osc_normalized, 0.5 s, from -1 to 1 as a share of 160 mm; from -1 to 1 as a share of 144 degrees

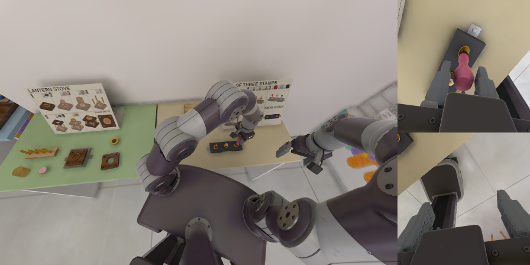R 296 -272 276, 1 0 -100, 0 -100 0, 94. L 414 -86 104, 0 -1 -100, -74 -67 0, 37. Base. Camera 5 21 783, 47 17 -87, 33 -94 0

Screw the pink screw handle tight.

[0.000, 0.000, 0.000, 0.000, 0.000, 0.000, -1.00, -0.001, 0.004, 0.001, -0.004, 0.004, 0.444, 0.21, 0.000, 0.000, 0.000]
